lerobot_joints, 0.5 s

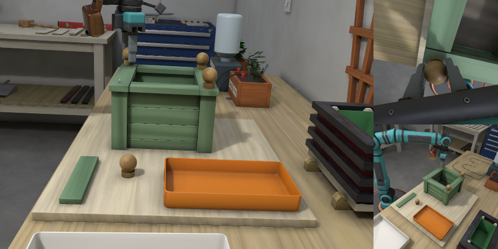R joints -35 -5 95 0 89 -168, 508 316 203, 0 0 -100, 39 -92 0, 34. Camera 542 -795 396, 12 94 -33, 99 -10 6
{"j1.pos": -35.2, "j2.pos": -4.8, "j3.pos": 95.0, "j4.pos": 0.1, "j5.pos": 89.4, "j6.pos": -167.5, "grip.pos": 31}

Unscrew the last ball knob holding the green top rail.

{"j1.pos": -35.2, "j2.pos": -4.7, "j3.pos": 95.0, "j4.pos": 0.0, "j5.pos": 89.7, "j6.pos": -126.2, "grip.pos": 41}
